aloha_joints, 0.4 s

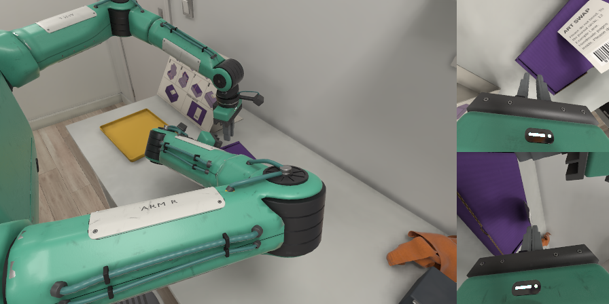R joints 86 10 -111 113 23 -102 22, 577 13 153, 87 -14 -47, 48 3 88, 0. L joints 98 31 -111 92 94 -72 7, 635 146 132, 5 0 -100, -79 -61 -4, 16. Torso joints 643. Base. Camera 294 -460 660, 37 66 -65, 88 -47 2
[1.715, 0.539, -1.933, 1.609, 1.642, -1.257, 0.125, 0.14, 1.508, 0.180, -1.929, 1.975, 0.396, -1.773, 0.380, 0.00, 0.643, 0.000, 0.000, 0.000]

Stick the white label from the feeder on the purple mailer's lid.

[1.715, 0.539, -1.933, 1.609, 1.642, -1.257, 0.125, 0.14, 1.508, 0.187, -1.931, 1.977, 0.392, -1.768, 0.379, 0.00, 0.643, 0.000, 0.000, 0.000]
